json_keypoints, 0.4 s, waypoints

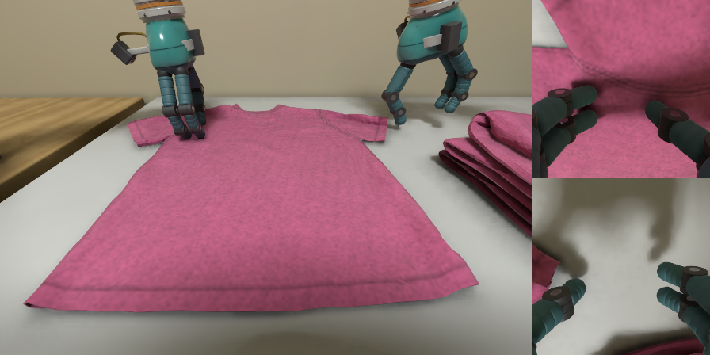R 579 -275 38, 5 -31 -95, 8 -95 32, 60, tips 0 -39 145, 12 38 147, -12 38 146. L 558 120 20, 3 -11 -99, 100 0 3, 40, tips 0 29 146, 12 -28 146, -12 -28 147. Base. Head 0 34. Camera 188 0 160, 83 0 -56, 0 -100 0
{"right": {"points": [572.6, -237.9, 151.5, 576.2, -237.8, 25.2, 582.2, -313.0, 50.3], "thumb": [0.0, -38.8, 145.2], "index": [11.5, 37.6, 146.5], "middle": [-11.5, 38.1, 146.3]}, "left": {"points": [553.9, 133.4, 139.3, 587.8, 120.5, 21.1, 528.1, 120.3, 19.1], "thumb": [0.0, 28.9, 145.5], "index": [11.5, -28.0, 146.2], "middle": [-11.5, -27.9, 146.7]}, "base": [0.0, 0.0, 0.000], "head": [0.001, 0.600]}

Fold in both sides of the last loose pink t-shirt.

{"right": {"points": [574.5, -240.1, 159.8, 578.4, -244.8, 35.8, 581.4, -305.8, 54.7], "thumb": [0.0, -29.6, 144.8], "index": [11.5, 29.1, 146.1], "middle": [-11.5, 29.1, 145.8]}, "left": {"points": [553.7, 130.8, 160.5, 586.4, 116.0, 42.1, 526.4, 122.1, 40.1], "thumb": [0.0, 29.5, 145.8], "index": [11.5, -27.9, 147.0]}}
